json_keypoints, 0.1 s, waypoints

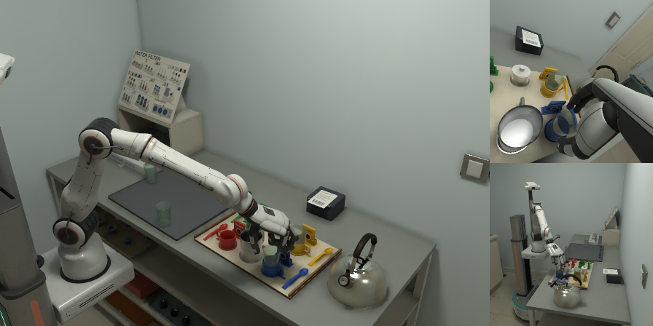R 464 -502 116, 2 2 -100, 77 -64 0, 71, tips 21 20 177, 34 111 178, 9 114 178, -14 59 85, -31 57 77. Base. Camera -514 -1250 1113, 66 58 -48, 66 -75 -1
{"arm": {"points": [461.9, -504.5, 236.0, 429.3, -472.6, 116.0, 499.4, -530.6, 116.1], "thumb": [21.4, 20.2, 176.8], "index": [33.8, 110.9, 177.9], "middle": [8.8, 113.9, 178.3], "ring": [-14.0, 58.8, 85.3], "little": [-31.0, 57.3, 77.4]}, "base": [0.0, 0.0, 0.000]}

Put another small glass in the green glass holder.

{"arm": {"points": [461.9, -504.6, 235.8, 428.2, -471.8, 115.9, 500.4, -531.5, 115.9], "thumb": [21.5, 19.0, 176.8], "index": [33.8, 112.8, 177.9], "middle": [8.7, 114.5, 178.2], "ring": [-14.0, 58.7, 88.4], "little": [-30.0, 55.5, 80.4]}, "base": [0.2, -0.1, -0.001]}
